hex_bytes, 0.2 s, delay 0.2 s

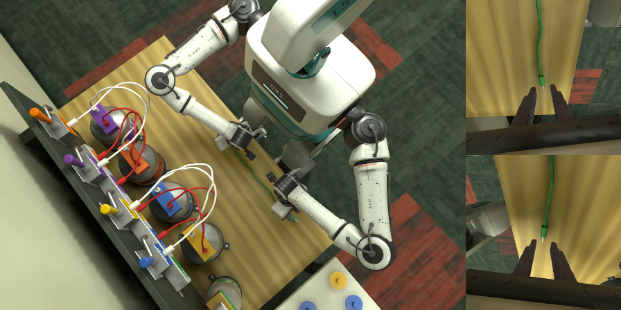R -30 1302 398, -22 91 35, -85 0 -53, 32. L 219 1286 89, 24 94 -24, 68 2 73, 32. Base. Camera 1354, 0 97 23, 100 0 0

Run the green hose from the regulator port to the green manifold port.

81B7FF802800800800BF08017F58157ED807801BF6800800800
